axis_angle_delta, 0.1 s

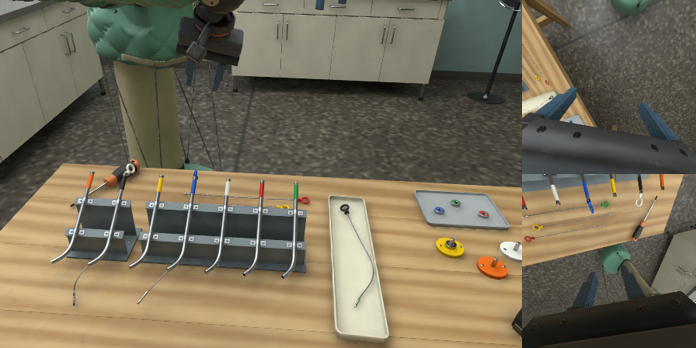R 813 -550 295, -41 15 -90, -72 -66 22, 42. L 814 -66 384, 0 0 -100, 0 100 0, 110. Camera 1365 -1078 568, -51 67 -54, 79 62 2

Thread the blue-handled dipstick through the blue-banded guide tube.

done
